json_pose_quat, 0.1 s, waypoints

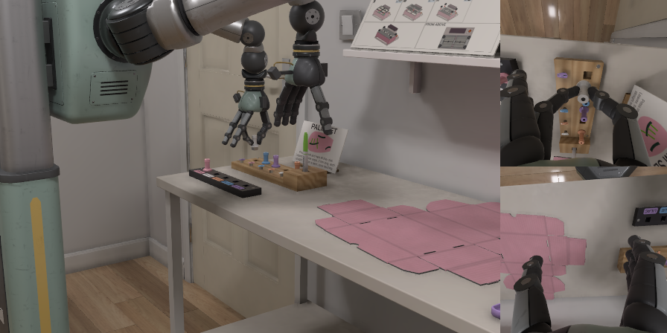R 463 -225 208, 0 0 -100, -1 100 0, 126, tips 0 -75 145, 23 74 147, 0 74 147, -23 74 147. L 622 206 85, 0 0 -100, 100 -2 0, 8, tips 0 14 144, 23 -88 140, 0 -12 146, -23 -88 140. Base. Camera -445 -1340 448, 55 80 -23, 83 -56 -1
{"right": {"position": [0.463, -0.225, 0.208], "rotation": [0.000, 0.003, -1.000, 0.000], "gripper": 0.126, "thumb": [0.000, -0.075, 0.145], "index": [0.023, 0.074, 0.147], "middle": [0.000, 0.074, 0.147], "ring": [-0.023, 0.074, 0.147]}, "left": {"position": [0.622, 0.206, 0.085], "rotation": [0.001, -0.713, -0.702, 0.001], "gripper": 0.008, "thumb": [0.000, 0.014, 0.144], "index": [0.023, -0.088, 0.140], "middle": [0.000, -0.012, 0.146], "ring": [-0.023, -0.088, 0.140]}, "base": [0.000, 0.000, 0.000]}

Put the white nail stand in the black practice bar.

{"right": {"rotation": [-0.005, 0.005, -1.000, 0.000]}, "left": {"position": [0.541, 0.176, 0.095], "rotation": [0.003, -0.711, -0.703, 0.003], "gripper": 0.000, "thumb": [0.000, -0.002, 0.137], "index": [0.023, -0.084, 0.143], "middle": [0.000, 0.011, 0.135], "ring": [-0.023, -0.084, 0.143]}}
